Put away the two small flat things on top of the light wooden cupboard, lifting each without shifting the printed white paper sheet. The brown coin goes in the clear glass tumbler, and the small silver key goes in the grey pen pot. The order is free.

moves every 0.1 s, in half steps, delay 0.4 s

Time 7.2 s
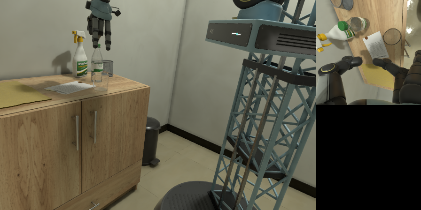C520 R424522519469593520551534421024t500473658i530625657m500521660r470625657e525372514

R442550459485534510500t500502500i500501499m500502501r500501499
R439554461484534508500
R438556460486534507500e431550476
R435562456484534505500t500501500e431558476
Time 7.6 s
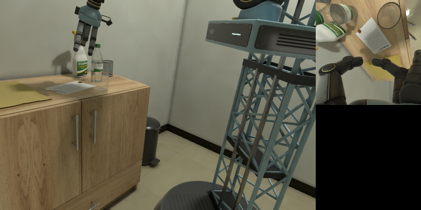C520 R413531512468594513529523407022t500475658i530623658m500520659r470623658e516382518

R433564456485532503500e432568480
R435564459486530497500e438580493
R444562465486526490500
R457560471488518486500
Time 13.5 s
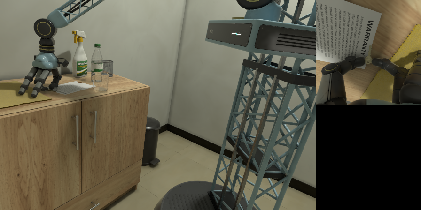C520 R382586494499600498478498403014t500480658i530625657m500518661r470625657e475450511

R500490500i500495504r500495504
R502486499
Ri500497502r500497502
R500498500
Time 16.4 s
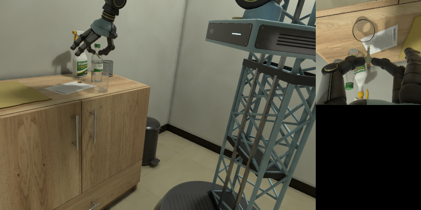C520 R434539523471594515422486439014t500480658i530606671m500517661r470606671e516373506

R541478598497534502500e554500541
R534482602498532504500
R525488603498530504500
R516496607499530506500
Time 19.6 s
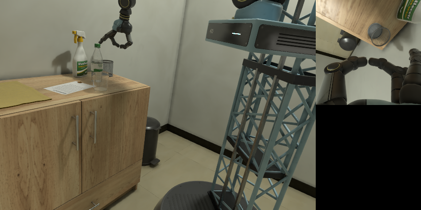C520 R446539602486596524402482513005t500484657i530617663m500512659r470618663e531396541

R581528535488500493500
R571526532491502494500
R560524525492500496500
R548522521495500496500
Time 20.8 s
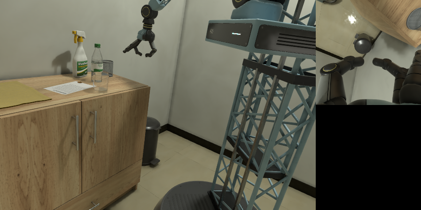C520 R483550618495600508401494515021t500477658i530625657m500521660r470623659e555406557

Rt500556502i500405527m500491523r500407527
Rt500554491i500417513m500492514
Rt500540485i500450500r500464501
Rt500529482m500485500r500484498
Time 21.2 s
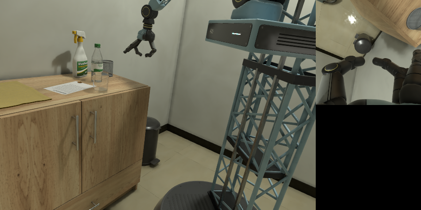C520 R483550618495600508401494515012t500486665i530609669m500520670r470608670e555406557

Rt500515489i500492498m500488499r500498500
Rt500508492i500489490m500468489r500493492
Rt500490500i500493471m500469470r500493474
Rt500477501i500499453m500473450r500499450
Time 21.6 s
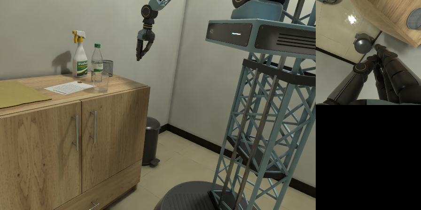C520 R483550618495600508401494515000t500523675i530521691m500538691r470523691e555406557

Rt500476503i500512456m500480452r500508456
Rt500478505m500481462
Rt500490502m500490478
Rt500492501m500500495r500504496
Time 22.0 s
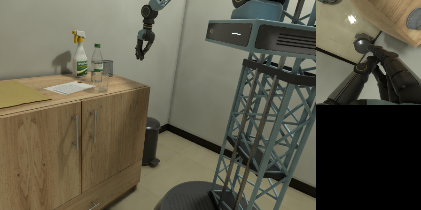C520 R483550618495600508401494515000t500523672i530502677m500535686r470505680e555406557

Rt500494502m500499495r500502496
Rt500496503i500495502
Rt500499502m500498497
Ri500505505
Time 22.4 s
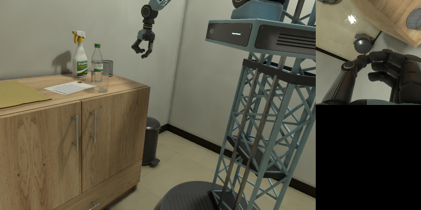C520 R483550618495600508401494515000t500503673i530513633m500518639r470512637e555406557

Rt500501500i500507506m500499499
Rt500501500i500507506m500499499
Ri500506505m500499499
Ri500505505
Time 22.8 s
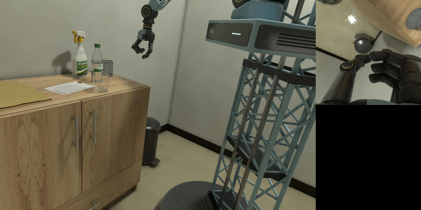C520 R483550618495600508401494515000t500498675i530510635m500517635r470514633e555406557

Rt500501501i500504504m500499499
Ri500503504
Ri500503504m500499500
Rt500501500i500502504
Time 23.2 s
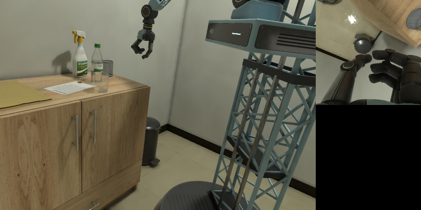C520 R483550618495600508401494515000t500499675i530518642m500516634r470514633e555406557

Ri500502504
Ri500502504
R497500507498508501500i500503503e503508505
R490502521499522506500i500503503e498516508
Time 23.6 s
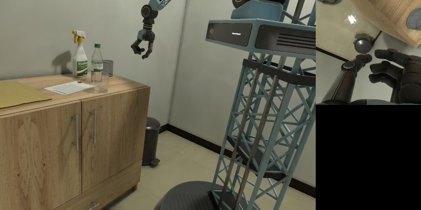C520 R483550618495600508401494515000t500499676i530523647m500515633r470514633e555406557

R484504530500532507500i500503503e492516506
R481504529501534509500i500502503
R482506524501536509500i500502503
R484506523499536510500i500502503
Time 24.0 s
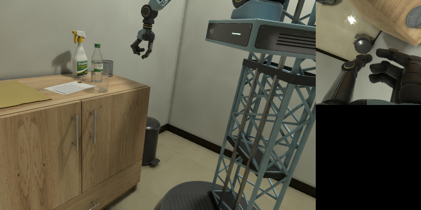C520 R483550619495600508402493519000t500500676i530526652m500514633r470514633e556407557

R481506522499536510500i500502503
R484508520499536510500i500503503
R482510517499536510500i500503503
R481510515498536511500i500503503
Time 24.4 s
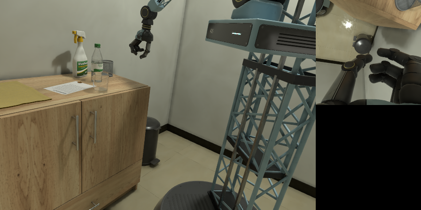C520 R479551625491599510411488544000t500500676i530529656m500514633r470514633e553410558

R483510514498536511500i500503503
R484510515498536511500i500503503
R483512514497534509500i500503503
R482514512497534509500i500503503
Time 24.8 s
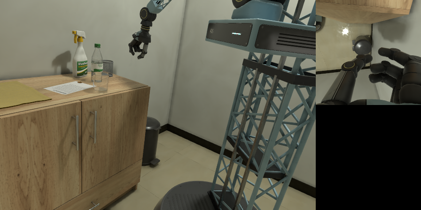C520 R475553629487598511427483566000t500500676i530533660m500514633r470514633e550413558

R482514512498536511500i500503503e492514503
R483514511496536512500i500503503e493516504
R483514511496534512500i500504503e488516503
R481516510495534511500i500504502
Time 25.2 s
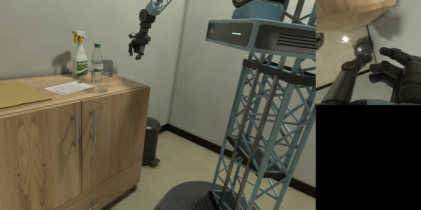C520 R470556633482598513452480585000t500500676i530537665m500514633r470514633e545416558

R481518508495534511500i500504502
R484518508495534511500i500504502
R482518509494536513500i500504502
R481520508494536513500i500503502
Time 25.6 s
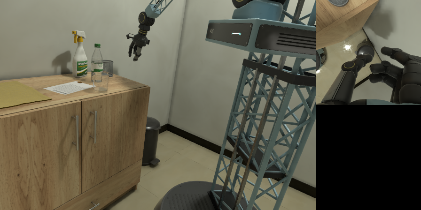C520 R467559635479597514474480595000t500500676i530541668m500514633r470514633e544419559

R481522508493534512500i500503502
R481522508493534512500i500503502
R481522508493534512500i500504502
R482526505494534513500i500504502
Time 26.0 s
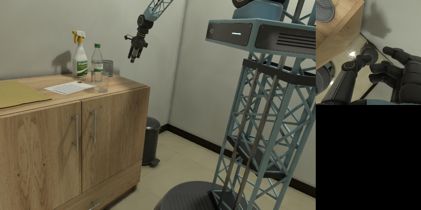C520 R463563637475595516502484599000t500500676i530546670m500514633r470514633e540423559

R479528504493534514500i500504502
R480528506492534513500i500504502
R480532506492532513500i500504501
R479536504492532513500i500504501
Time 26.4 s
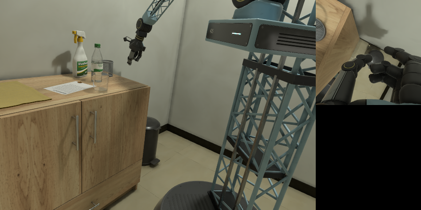C520 R459568639471594517528491596000t500500676i530551673m500514633r470514633e537428559

R479536504491534515500i500504501
R478540500490534514500i500504501
R477544501490532514500i500504501
R474552500490532514500i500504501
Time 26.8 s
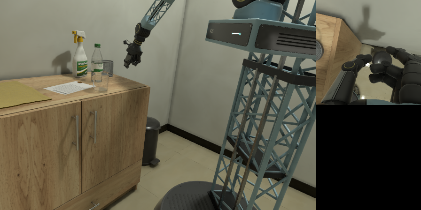C520 R454576640466592519554502584000t500500676i530557675m500514633r470514633e533436560

R477558501491532515500i500504501
R474566498491532515500i500504501
R476568497492524513500i500504501
R480564494497514509500i500504501
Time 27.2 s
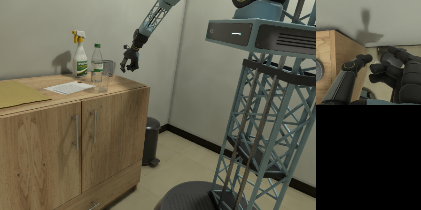C520 R449584640463591520570513570000t500500676i530561677m500514633r470514633e530442560

R484554494i500504501
R488544493502500503500i500504500
R492530496502500503500i500505500
R497514499i500505500
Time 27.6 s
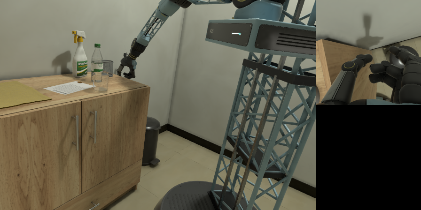C520 R444598640459588522581525553000t500500676i530566678m500514633r470514633e528456560

hold
Ri500504500
Ri500504500
Ri500504500e511502505
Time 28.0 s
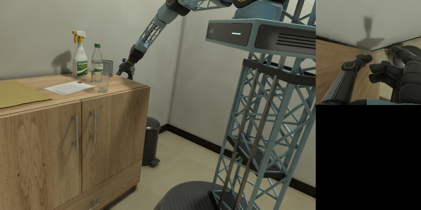C520 R442606639457587523581526552000t500500676i530572678m500514633r470514633e527466560

Ri500504500e519504507
Ri500504500e517506508
Ri500504500e519506507
Ri500504500e520510508
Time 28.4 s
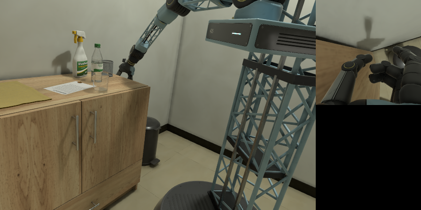C520 R442606639457587523581526553000t500500676i530577678m500514633r470514633e527467560

Ri500504500e517506508
Ri500505499e522510507
Ri500505499
Ri500505499e520512508
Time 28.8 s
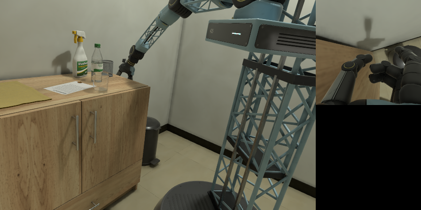C520 R441606640457587523581526553000t500500676i530583678m500514633r470514633e531468562

R501502497i500505499e523514509
Ri500505499e522510507
Ri500505498e519510507
Ri500505498e523514506
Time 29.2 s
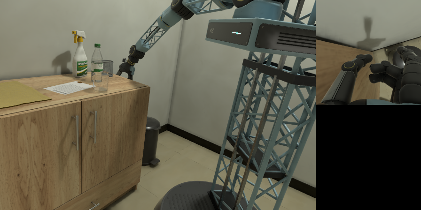C520 R441606639457587523581526553000t500500676i530590677m500514633r470514633e535470563

Re522516507
Re520516506
Re522516505
Re522520507
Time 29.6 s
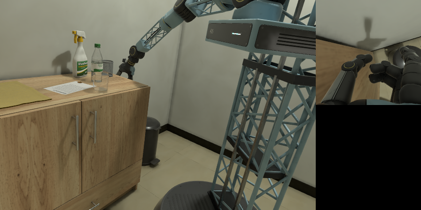C520 R442606639457587523581526553000t500500676i530595676m500514633r470514633e538472564

Re523522506
Re525524505
Re527524504
Re524526503
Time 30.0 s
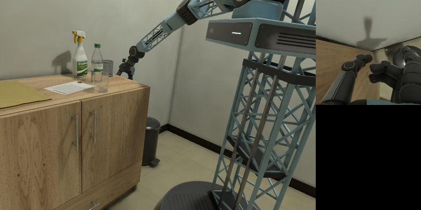C520 R442606639457587523581526553000t500500676i530598675m500514633r470514633e542475565

R502502499
hold
hold
hold
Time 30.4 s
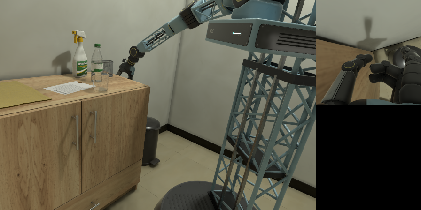C520 R442606639457587523581526553000t500500676i530598675m500514633r470514633e548480566

R500506500e503510501
R500512500e503518501
R500522500e500524500
R500528500e500530500
R499538498e499538498
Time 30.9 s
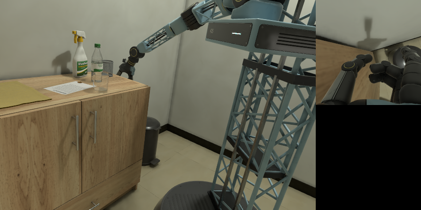C520 R442606639456587523581527553000t500500676i530598675m500514633r470514633e550482567

R500544500e496544498
R500542500e497540499
R500542500e500540500
R500540500e500542500
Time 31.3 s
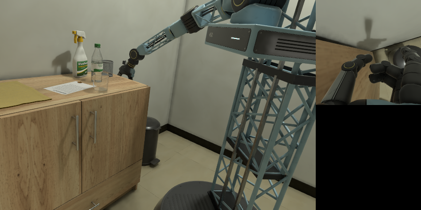C520 R442611639456587523581527553000t500500676i530598675m500514633r470514633e550487566

R500538500e500538500
R500540500e500540500
R500540500e500540500
R500540500e500540500
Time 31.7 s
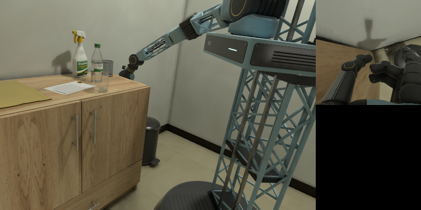C520 R442620639456587523581527553000t500500676i530598675m500514633r470514633e549496566

R500536500e500538500
R501534497e501534502
R500538500e500538500
R500540500e500542500
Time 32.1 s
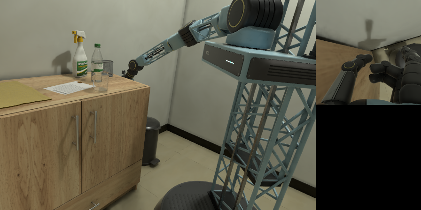C520 R442629639456587523581527553000t500500676i530598675m500514633r470514633e549505566

R499540498e500542500
R500536500e500538500
R500534500e500534500
R500540500e500538500
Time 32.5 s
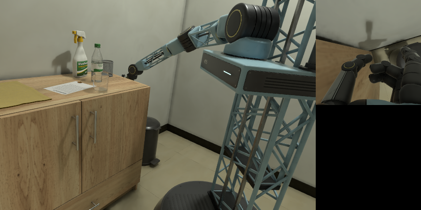C520 R442637639456587523581527553000t500500676i530598675m500514633r470514633e549513566

R500544500e500544500
R500546500e500546500
R500542500e500544500
R500538500e500540500
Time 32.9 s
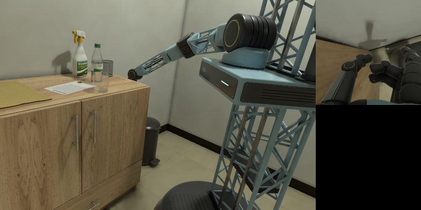C520 R442646639456587523581527553000t500500676i530598675m500514633r470514633e549521566

R500536500e500536500
R500538500e500538500
R500540500e500540500
R502542499e500542500
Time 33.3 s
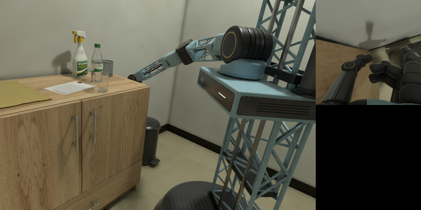C520 R442655639456587523581527553000t500500676i530598675m500514633r470514633e549531566

R500536500e501536502
R500538500e500540500
R499538498e500540500
R499538498e500538500
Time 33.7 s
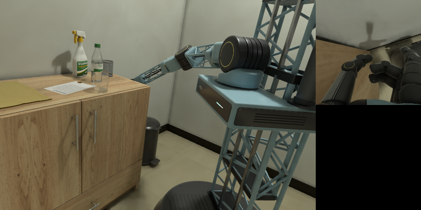C520 R442664639456587523581527553000t500500676i530598675m500514633r470514633e549539566

R500534500e501536502
R500532500e501534502
R500526500e502528503
R502518499e502520503
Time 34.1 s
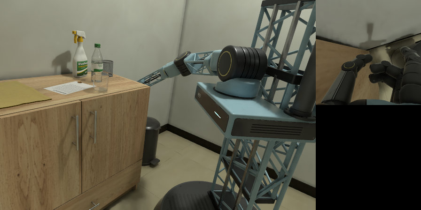C520 R442672639456587523581527553000t500500676i530598675m500514633r470514633e549548566

R502510499e501512502
hold
hold
hold
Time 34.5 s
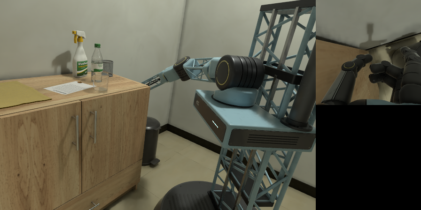C520 R441679639456587523581527553000t500500676i530598675m500514633r470514633e549554567

hold
hold
R500504500
R500512500e500512500
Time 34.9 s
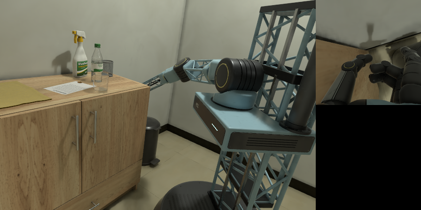C520 R442680639456587523581527553000t500500676i530598675m500514633r470514633e550556567

R500520500e500520500
R499526498e500526500
R500530500e500530500
R502538499e501540502
R500544500e500544500
